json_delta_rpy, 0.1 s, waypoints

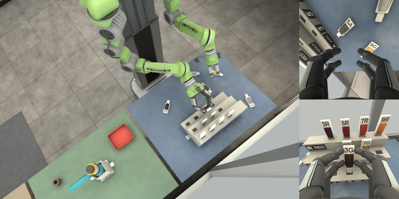R 556 -12 139, 90 -2 -44, -4 -100 -4, 22, tips 18 -19 146, 18 19 146, -18 19 146, -18 -19 146. L 415 183 97, 45 -2 -89, -73 56 -39, 41, tips 19 28 146, 18 -28 147, -18 -28 147, -18 28 147. Base. Camera 743 -358 1257, -35 11 -93, 59 80 -13

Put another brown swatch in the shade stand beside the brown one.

{"right": {"position": {"x": 15.6, "y": 38.2, "z": 10.0}, "rotation": {"roll": -0.1, "pitch": -9.7, "yaw": 0.0}, "grip": 0.06, "thumb": {"thumb_x": 0.0, "thumb_y": 15.9, "thumb_z": -6.4}, "index": {"index_x": 0.0, "index_y": -23.2, "index_z": -9.8}, "middle": {"middle_x": 0.0, "middle_y": -25.0, "middle_z": -10.6}, "ring": {"ring_x": 0.0, "ring_y": 24.6, "ring_z": -10.8}}, "left": {"position": {"x": -9.1, "y": 12.9, "z": -5.0}, "rotation": {"roll": 3.2, "pitch": 7.6, "yaw": -5.8}, "grip": 0.31, "thumb": {"thumb_x": 0.0, "thumb_y": -0.8, "thumb_z": 0.0}, "index": {"index_x": 0.0, "index_y": -0.3, "index_z": -0.1}, "middle": {"middle_x": 0.0, "middle_y": 0.1, "middle_z": -0.1}, "ring": {"ring_x": 0.0, "ring_y": -0.2, "ring_z": -0.1}}, "base": {"forward": -0.8, "left": 0.5, "turn_left": 0.0}}
